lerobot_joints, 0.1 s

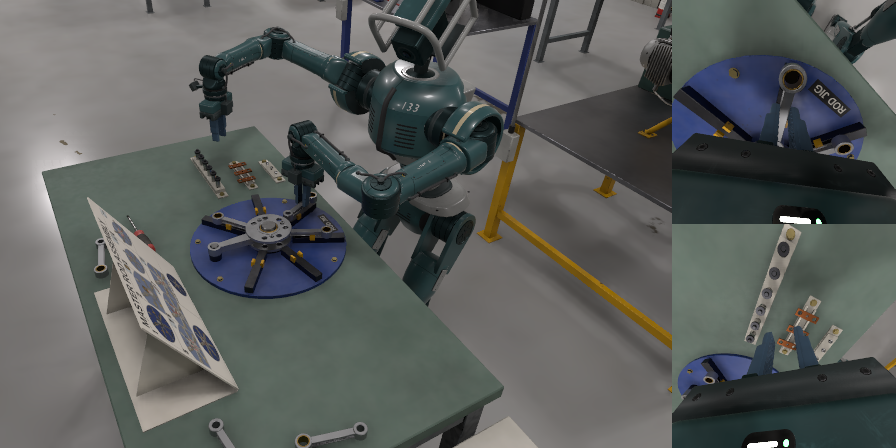R joints 125 78 -120 102 -82 92 84, 408 -430 142, 0 1 -100, -88 -47 0, 28. L joints 80 0 -85 96 80 -96 111, 349 -92 65, 0 0 -100, -28 96 0, 14. Torso joints 403. Base. Camera 1131 926 955, -53 -59 -60, -77 64 4
{"right_j1.pos": 124.7, "right_j2.pos": 77.9, "right_j3.pos": -120.4, "right_j4.pos": 102.3, "right_j5.pos": -82.2, "right_j6.pos": 91.9, "right_j7.pos": 84.3, "right_grip.pos": 25, "left_j1.pos": 79.9, "left_j2.pos": -0.3, "left_j3.pos": -85.1, "left_j4.pos": 95.7, "left_j5.pos": 80.4, "left_j6.pos": -95.8, "left_j7.pos": 111.0, "left_grip.pos": 12, "t1.pos": 403.0, "forward.pos": 0.0, "left.pos": 0.0, "turn_left.pos": 0.0}

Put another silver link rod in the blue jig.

{"right_j1.pos": 124.7, "right_j2.pos": 77.9, "right_j3.pos": -120.4, "right_j4.pos": 102.3, "right_j5.pos": -82.2, "right_j6.pos": 91.9, "right_j7.pos": 84.3, "right_grip.pos": 25, "left_j1.pos": 79.4, "left_j2.pos": -0.2, "left_j3.pos": -85.5, "left_j4.pos": 95.8, "left_j5.pos": 79.8, "left_j6.pos": -95.4, "left_j7.pos": 111.1, "left_grip.pos": 0, "t1.pos": 403.1, "forward.pos": 0.0, "left.pos": 0.0, "turn_left.pos": 0.0}
